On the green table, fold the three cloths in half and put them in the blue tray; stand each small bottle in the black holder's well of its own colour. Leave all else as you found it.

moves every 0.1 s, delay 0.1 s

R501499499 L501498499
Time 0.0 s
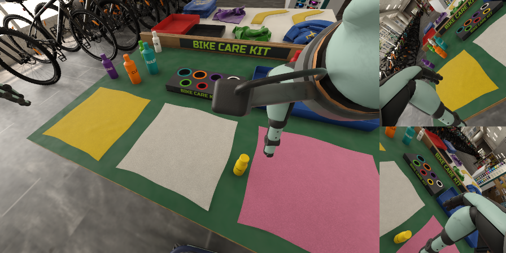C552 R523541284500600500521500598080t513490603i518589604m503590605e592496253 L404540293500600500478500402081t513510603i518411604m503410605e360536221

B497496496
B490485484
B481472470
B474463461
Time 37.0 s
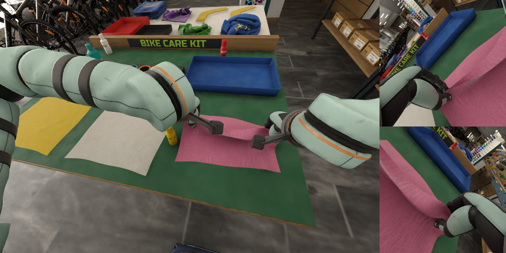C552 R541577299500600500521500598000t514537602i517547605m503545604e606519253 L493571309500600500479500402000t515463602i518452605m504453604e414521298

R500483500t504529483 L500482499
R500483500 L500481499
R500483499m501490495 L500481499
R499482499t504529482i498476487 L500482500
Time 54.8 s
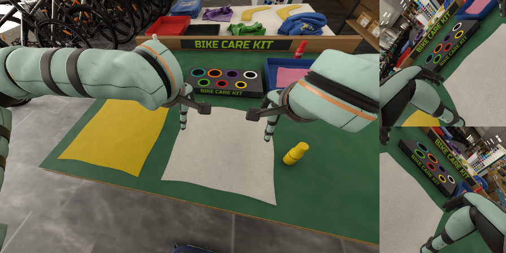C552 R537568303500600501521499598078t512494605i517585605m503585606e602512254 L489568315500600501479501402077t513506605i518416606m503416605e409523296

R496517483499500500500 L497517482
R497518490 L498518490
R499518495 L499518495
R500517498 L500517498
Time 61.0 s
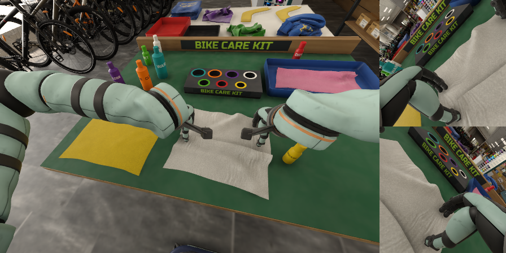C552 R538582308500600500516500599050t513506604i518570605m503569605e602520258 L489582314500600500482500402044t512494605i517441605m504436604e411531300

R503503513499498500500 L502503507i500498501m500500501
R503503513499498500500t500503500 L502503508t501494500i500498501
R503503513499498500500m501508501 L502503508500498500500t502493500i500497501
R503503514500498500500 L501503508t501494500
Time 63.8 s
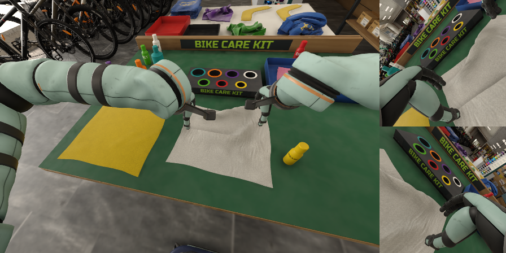C552 R540576319500600500514500599052t513507604i517572605m503572606e601518258 L491576319500600500483500401051t512493604i517429605m504429605e412528298

R497498487500502500500t500498500i500501500m500501500 L501499495500503500500m500499500
R497498485500503500500t500494500i500505500m500505500 L501499494500503500500t500502500i500499500m500498500
R497499483500503499500t500498500i500502500m500502500 L501499494500503500500m500499500
R497499483500503499500t500494500i500506500m500507500 L501499494500503500500t500502500i500498500m500498500
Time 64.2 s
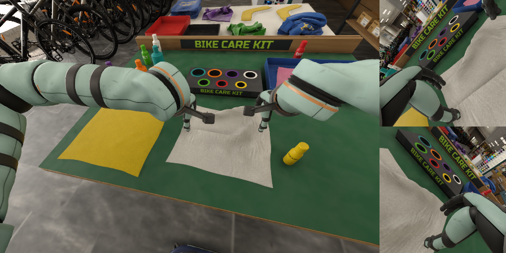C552 R539576314500600500518500598058t512504605i518575605m503575606e601517257 L491576317500600500480500402053t512493604i517428605m504428605e411528298

R496499483500503500500t500498500i500502500m500502500 L500499494500504500500m500499500
R497500484500502500500t500493500i500507500m500507500 L500501494500504500500i500498500m500498500
R497503487500502500500 L501503495500503500500t500501500
R498507492 L501507496
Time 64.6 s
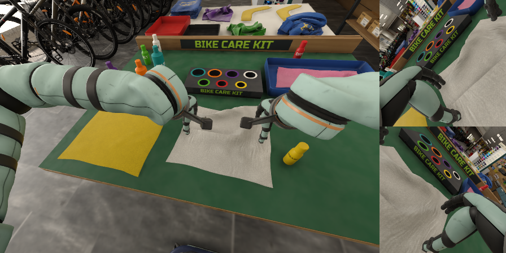C552 R538577307500600500522500598069t512498605i518581606m503580606e601516257 L491577315500600500474500403056t512495604i517426605m504426605e410529298

R500511496 L500511498
R500511498 L500510499
R500507499 L500507499
R500503499 L500503498
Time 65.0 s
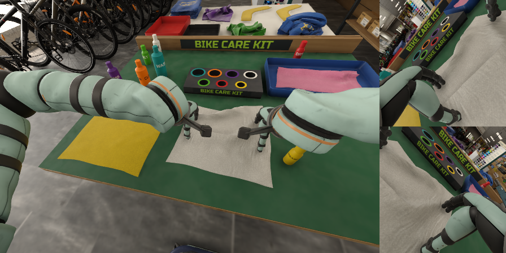C552 R537581305500600500523500597077t512494605i518585605m503584606e601518258 L491581314500600500473500404058t512496604i517426605m504425605e410531298

R500501499 L500501498
R500501499 L500502499
hold
R500501500499500500500m500499500 Lm500501501
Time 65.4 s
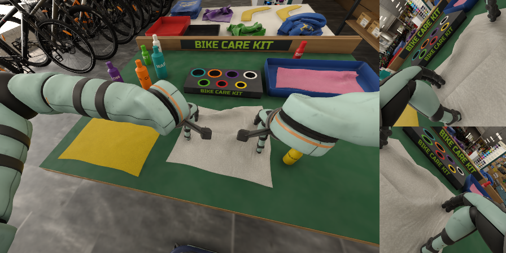C552 R538582305500600501523499597078t512494605i518585605m503585605e601518258 L492582315500600501473501404058t512496604i517425605m503424605e411532299

Rt501500500
Rt501501500i500499500m500498500 Lt500498500i500502500m500502501
Rt501505500i500495500m500494500 Lt500494500i500505500m500505500
hold
Rt500505500i500496500 Li500505500
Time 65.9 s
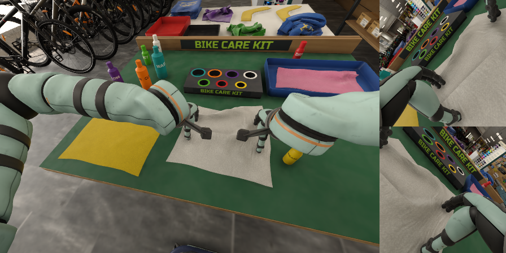C552 R537582305500600500523499597076t512495605i518583606m503585605e600518259 L492582315500600501473501404057t512495604i517427605m503425605e411532299

Rt500505500i500496500m500499501 Lt500494500i500505500
Rt500506500i500496500 Lm500505500
Rt500506500i500496500 Lt500494500i500505500m500500501
Rt500506500i500495500 Li500505500
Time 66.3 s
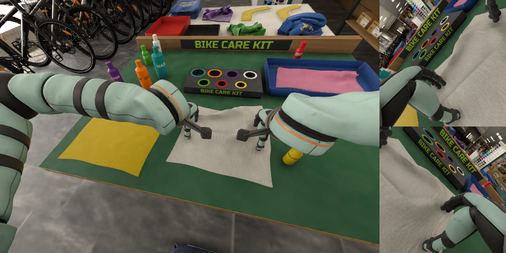C552 R537582305500600501523499597067t513501604i517577605m503585605e600518258 L492582315500600501473501404053t512493604i517429605m503426605e411532299

Rt500506500i500495500 Lt501495500i500505500
Rt500506500i500495500m501499500 Lt501495500i500505500
Rt500506500i500495500 Li500505500
Ri500495500 Lt500495500i500505500
Rt500506500
Li500505500
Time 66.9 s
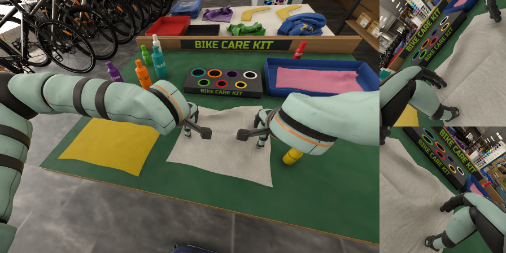C552 R537582305500600500523500597060t512506604i518573605m503585605e600518258 L492582315500600501473501404047t512489604i517434605m503426605e411532299

Ri500495500 Lt500496500
Rt501505500 Lt501500500i500501500
Ri500495500 Lt501496500i500503500m500502500
Ri500499500 Lt501492499i500506499m500503500
Rt501500500
Rt501504500i500497500m500498500 Lt501492499i500507499m500504500
Rt501509500i500494500m500496501 Lt500494500i500505500m500505500
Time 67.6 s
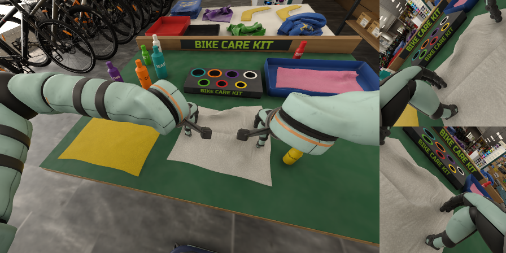C552 R537582305500600500523500597058t512508604i518572605m503585605e601518258 L492582315500600501473501404040t513484604i517436605m503426605e411532299

Lt500495500i500504500m500506500
Rt501509500i500494500
Rt501508499i500496500m500495500 Lt500495499i500503499m500507500
Ri500497500m500494500 Lt500495499i500503499
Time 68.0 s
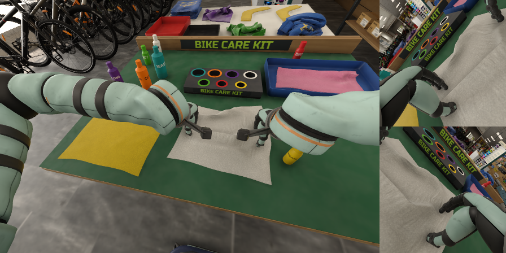C552 R537582305500600500523500597051t513512604i518567605m503584605e601518259 L492582315500600501473501404034t513481604i517442605m503427605e411532299

Rt500507499i500497500m500494500 Lt500495499
Rt500506499i500496499m500494500 Lm500507500
Ri500496500m500494501 Lt500497500i500501500
Rt500504500i500496500m500494500
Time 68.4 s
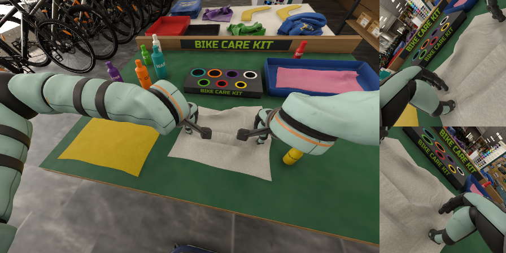C552 R537582305500600501523499597041t513519603i518565605m503581605e600518258 L492582315500600501473501404028t513477603i517444604m503429605e411532299

Ri500497500
Rt500503500i500496499m500494500 Lt500497499i500501500
Rt500504499i500495499m500495500 Lm500508499
Li500501500
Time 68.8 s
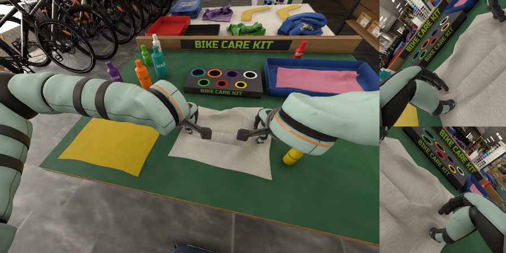C552 R537582305500600501523499597036t513521604i518563605m503577605e600518258 L492582315500600501473501404026t513476604i517445604m503429605e411532299

Rt500504500m500495500 Lm500507500
Ri500498500 Li500501500
Ri500498500 Lm500506500
Rt500502500i500497500m500495500
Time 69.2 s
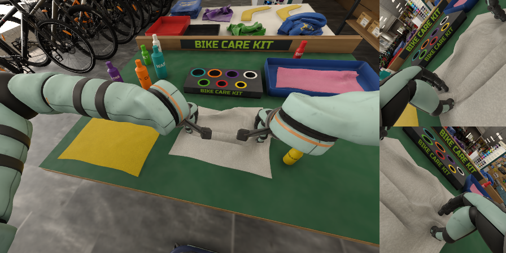C552 R537582305500600500523499597031t513524603i518559604m503576605e600518258 L492582315500600501473501404023t513474603i517446604m503430605e411532299

Rt500502500m500495500 Lt500499500m500507500
Rt500505499i500495500m500494500 Lt500496500i500502500m500508500
Rt500511497i500492499m500492500 Lt500491498i500506499m500509499
Rt500511497i500492498 Lt500491497m500510498
Rt500508497i500494498m500492499 Lt500492497i500505498m500510498
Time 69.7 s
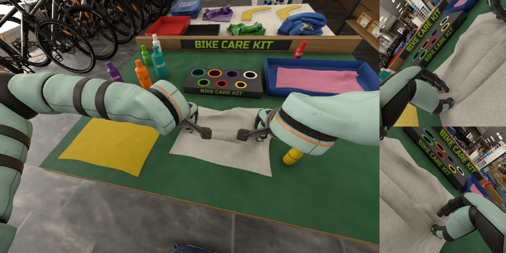C552 R537582305500600500523500597022t514529603i518554605m503573605e600518258 L492582315500600501473501404019t514471603i517449604m503431605e411532299

Rt500505499i500496499m500492500 Lt500494498i500504499m500509499
hold
Rt501504499i500497499m500493499
Ri500496499m500493499 Lt500496499i500504499m501506500
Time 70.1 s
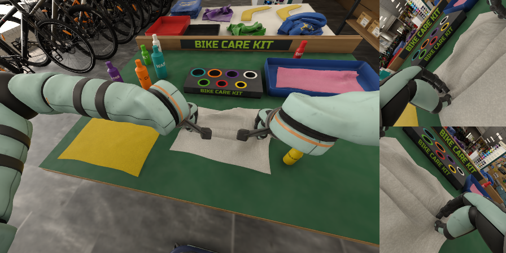C552 R537582305500600501523499597011t513535601i518550603m503569605e600518258 L492582315500600501473501404009t514466601i517452603m503437604e411532299

Rt501505499i500495499m500493500 Lt500495499m501507500
Rm500496500 Li500504499
Rt500505498i499494498m500497500 Li500505499m500507499
Rt500507498i499493498m500497500 Lt500494498m500508498
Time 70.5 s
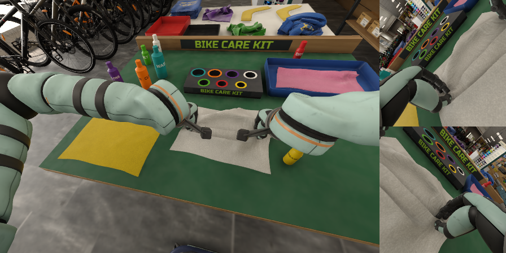C552 R537582305500600500523500597007t514536601i518550604m503562604e601518258 L492582315500600501473501404007t514465601i518453604m504438605e411532299

Li500506498
Rt501507498i500492498m500498500
Rt501507497 Lt500493498m500507499
Rt501508497i499491497m500498499
Ri499491497 Li499506498
Rm500499500 Lt500493497
hold
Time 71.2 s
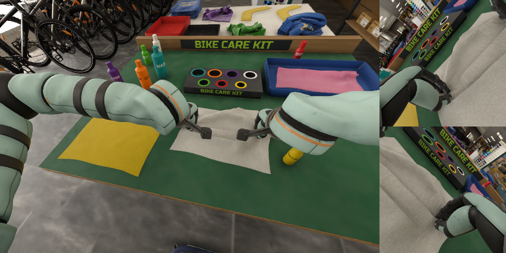C552 R537582305500600500523500597004t513537602i518550604m503558604e601518258 L492582315500600501473501404006t514465602i518453604m503440605e411532299

Rt502518491i499484494m500496499 Lt502483491i499513494m501511497
Rt504525485i499479490m500492497 Lt503475486i499518491m501514496
Rt504526484i499478489 Lt503474485i499519490
Ri499477489 Lm500514496
Rt504526485m500496499 Lt503474484
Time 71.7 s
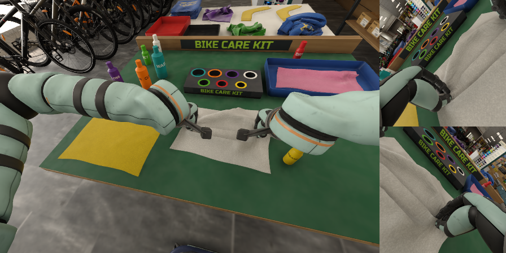C552 R537582305500600500523500597000t513539601i517550605m503553602e601518258 L492582315500600501473501404005t514465602i518453604m503441605e411532299

Li499520489m501515495
Rt504526484i498476488 Lt504475485
Ri498475488m501496499 Lt504474485i499521490
Rt505526484m501495499 Li499521489
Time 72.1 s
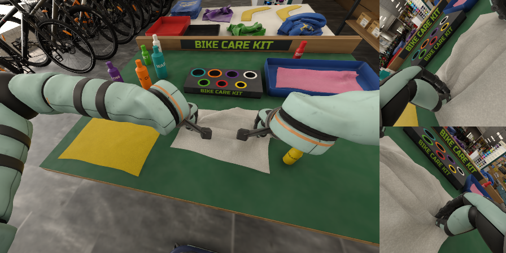C552 R537582305500600500523500597000t513540601i518549605m503552602e601518258 L492582315500600500473500404000t513463601i517453604m504447604e411533299

Li499522489
Ri498475487m500495498 Lt504473484m500510496
Rt505527483i498474487
Rm500494498 Li498523488
R501501500 L500500499
R501499500 L500498499m500510496
R501496499 L500495499
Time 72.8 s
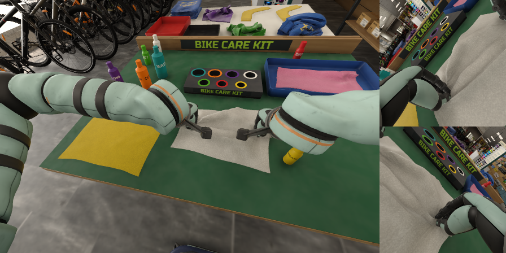C552 R537582305500600500523500597000t512540602i518549606m504551603e601518258 L492582315500600500473500404000t513463602i518454605m504448604e411532299

R501493499i498474486 L499492499500499500500t505473483
R501490499t506527483 L499490499t505477486i498516491m501510496
R500489499 L500489499t506481488i499513493
R500489499 L500489499t506482488m501511495
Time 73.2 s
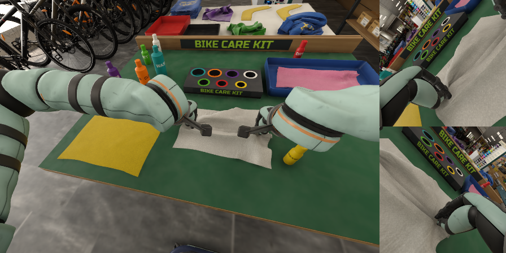C552 R537579305500600500523500597000t511543601i518547605m504551603e601517257 L491579314500600500474500403000t511454598i517465600m503448604e410530298

R500489499i497476487m500493497 L500489499500499500500t506481488i499512493m501512495
R500491499 L500491499
R500493499 L500493499
L500495499i499513492
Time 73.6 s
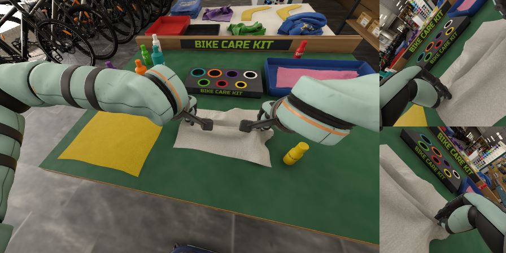C552 R537575305500600500523500597000t510544601i519545605m503552603e601514256 L492575314500600500475500403000t511454599i517465601m503448605e411528298

hold
hold
R500498499
R500497499 L499497499
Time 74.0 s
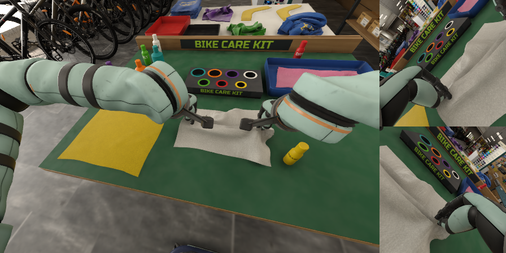C552 R537575305500600500523500597000t510544601i519544605m503551603e601514256 L492574314500600500475500403000t511454599i517465601m503448605e411527298

R500495499 L499495499
R501491499 L500491500
R501487499 L500488500
R500485500 L500485500500499500500
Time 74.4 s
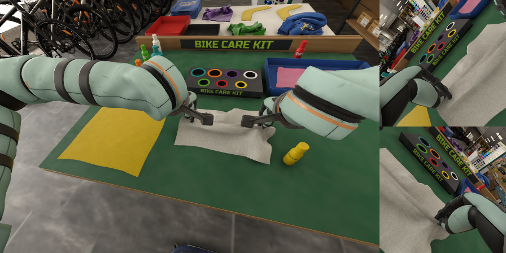C552 R537572305500600500523500597000t510544601i519544605m503551603e601513255 L492572315500600500475500403000t511454599i517465601m503448605e411526297

R500483500 L500482500
R501482499 L500482500
R501481499 L500482500
R500481500 L500481500
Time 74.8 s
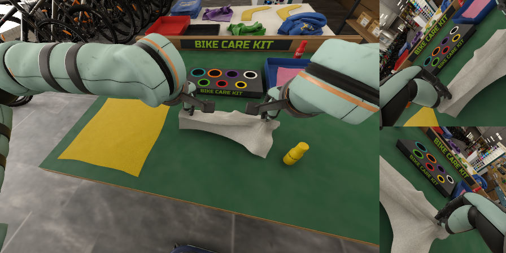C552 R538565305500600500523500597000t510544601i519544605m503551603e601510254 L492565315500600500476500403000t511454599i517465601m503448605e411522297

R500482500 L499481500500499500500m501513494
R501482500500499500500 L499482500
R501481500 L500482500t506480487
R501481500 L500481500501499501500
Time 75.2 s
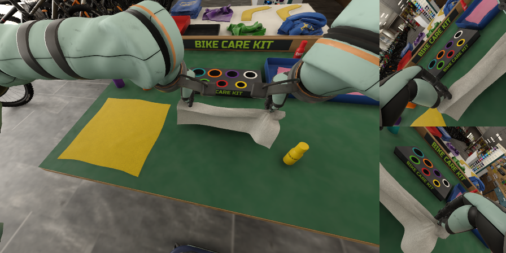C552 R538557306500600500522500598000t510544601i519544605m503551603e601506252 L492557315500600499476500403000t511454599i517465601m503448605e411518296

R500482499 L500481500
R500482499 L500482500500499500500
R501481500 L500482500
R501482500 L499481500
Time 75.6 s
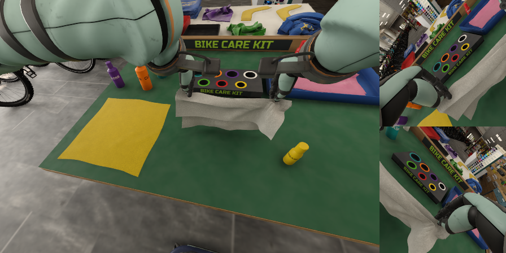C552 R538550306500600500522500598000t510544601i519544605m503551603e600503250 L492550316500600500478500403000t511454599i517465601m503448605e412513294

R500482499 L499481500
R500483499 L500484500
R501486499500499500500 L500486500
R501490500 L500490499500499500500
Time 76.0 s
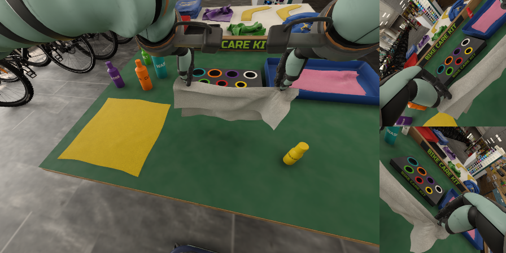C552 R538543306500600500522500598000t510544601i519544605m503551603e600500249 L492543316500600500478500403000t511454599i517465601m503448605e412509293

R501494499 L500494499
L499497500
R500498499 L499498500
hold
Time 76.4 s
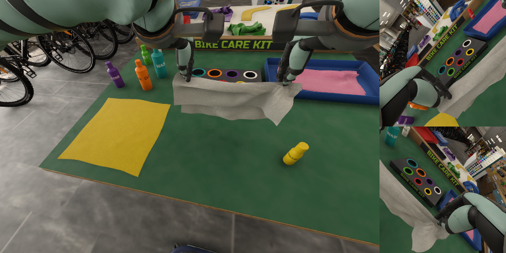C552 R538541306500600500521500598000t510544601i519544605m503552603e600499248 L492541316500600500479500402000t511454599i517465601m503448605e412508293

hold
hold
hold
hold
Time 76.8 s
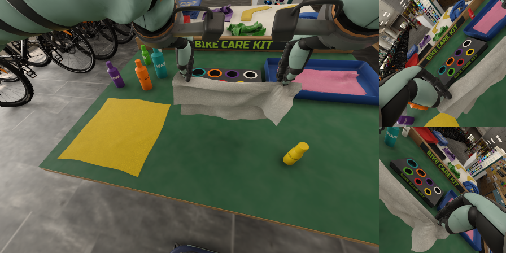C552 R538541306500600500521500598000t510544601i519544605m503552603e599499248 L492541317500600500479500402000t511454599i517465601m503448605e412508293

hold
hold
hold
hold
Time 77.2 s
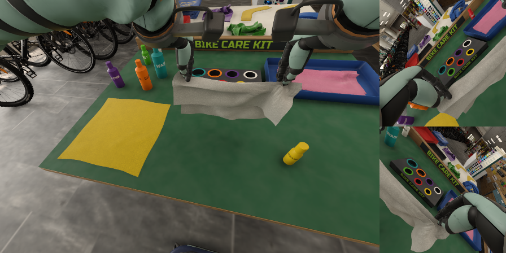C552 R538541306500600500521500598000t510544601i519544605m503552603e599499248 L492541317500600500479500402000t511454599i517465601m503448605e412508293

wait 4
B501496500
B503487500
B506475500
B509464501
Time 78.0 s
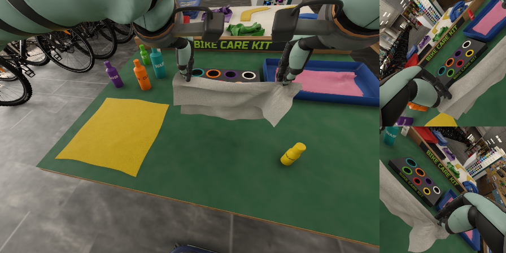C552 R538540306501600500521500598000t510544601i519544605m503552603e600499248 L492541317501600500478500402000t511454599i517465601m503448605e413508293

B512455501
B514448501
B515443501
B516439501
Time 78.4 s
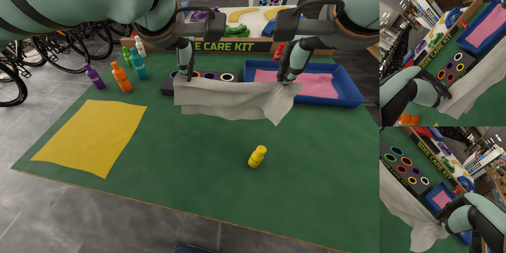C552 R538541306500600500521500598000t510544601i519544605m503552603e597499247 L492541317500600500478500402000t511454599i517465601m503448605e410508293

B516437500
B516437500
B515440501
B514444501
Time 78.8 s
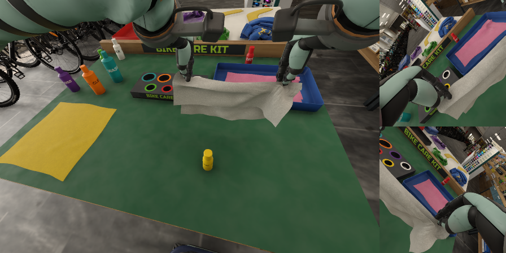C552 R538541306500600500521500598000t510544601i519544605m503552603e596499248 L492541317500600500479500402000t511454599i517465601m503448605e409508293

B513451501
B511459500
B508468500
B505478500
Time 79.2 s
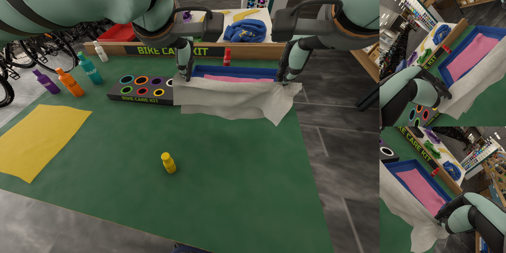C552 R538541306500600500521500598000t510544601i519544605m503552603e597499248 L491541316500600500479500402000t511454599i517465601m503448605e409508292

B503489500
hold
hold
hold
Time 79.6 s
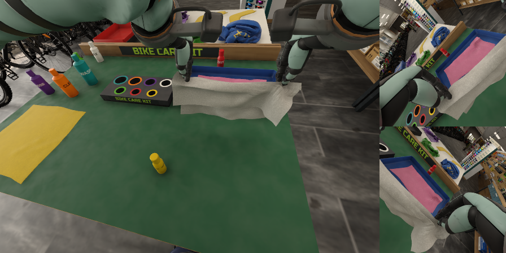C552 R538541306500600500521500598000t510544601i519544605m503552603e599499248 L491541316500600500479500402000t511454599i517465601m503448605e412508292

hold
hold
hold
hold
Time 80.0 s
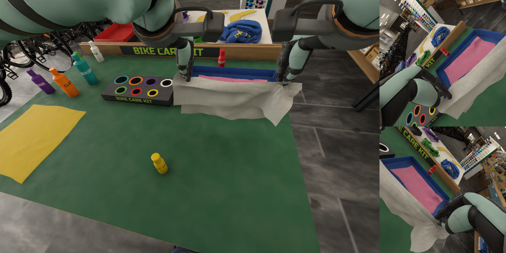C552 R538541306500600500521500598000t510544601i519544605m503552603e599499248 L492541317500600500479500402000t511454599i517465601m503448605e412508293

R499498499 L499498499
hold
L500499499
hold
R501499501 L500499501
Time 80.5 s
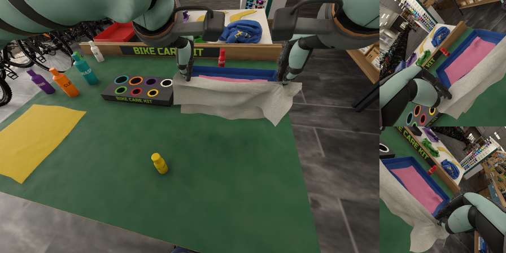C552 R538540306500600500521500598000t510544601i519544605m503552603e599499248 L492541317500600500479500402000t511454599i517465601m503448605e412508293

R502499504 L501499504
R503499510 L502499510
R505499515 L503499516
R506500520 L505499520
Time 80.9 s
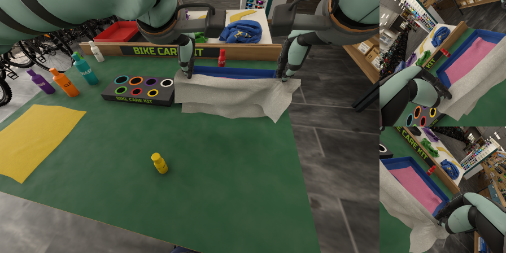C552 R539540310500600500521500598000t510544601i519544605m503552603e599499249 L493541320500600499479499402000t511454599i517465601m503448605e413509293

R507500523 L506499523
R507499525 L506499525
R507499525501501500500 L506499525
R507501524 L505501524
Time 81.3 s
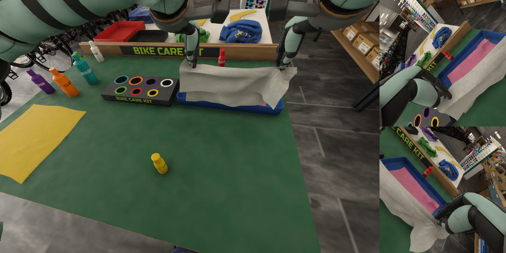C552 R541541320500600499521501598000t510544601i519544605m503552603e597501252 L495541330500600499479499402000t511454599i517465601m503448605e417512296

R506503522 L505504523
R505506518 L504506519
R504508513 L503507513
R503510509 L502508509
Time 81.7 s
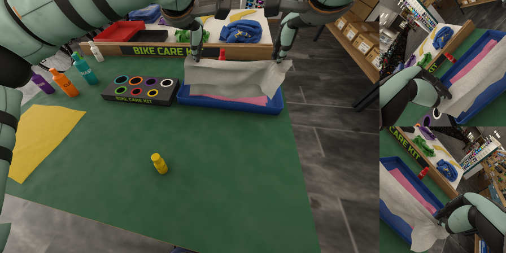C552 R544543329500600499522501598000t510544601i519544605m503552603e595504255 L498543340500600499479499402000t511454599i517465601m503448606e421515298

R502510507 L501510508
R502511507 L501511507
R502511508 L501511507
R502510507 L501510507
